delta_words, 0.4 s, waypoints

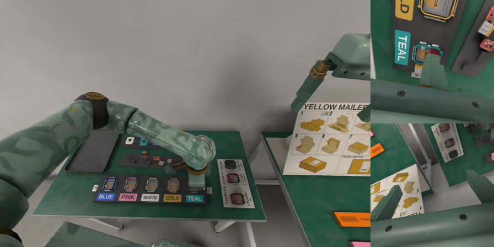R 282 185 206, 0 100 0, -98 0 22, 110. L 35 542 205, 0 100 -1, 3 1 100, 0. Base. Camera 584, 0 74 68, 100 0 0

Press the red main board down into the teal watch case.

R right 1 L down 12 B500500500
